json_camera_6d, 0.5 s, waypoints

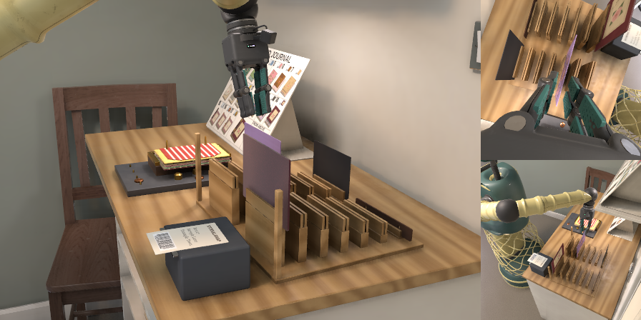R 29 -109 1125, 16 99 0, -91 15 -39, 22. Base. Camera 463, 0 -95 -31
{"arm": {"position": [0.029, -0.109, 1.125], "rotation": [0.384, -0.062, -0.921, -0.910, 0.146, -0.389], "gripper": 0.022}, "base": [0.000, 0.000, 0.000]}

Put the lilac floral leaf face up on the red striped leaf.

{"arm": {"position": [0.025, -0.068, 1.136], "rotation": [0.386, -0.061, -0.921, -0.911, 0.132, -0.390], "gripper": 0.022}, "base": [0.000, 0.000, 0.000]}
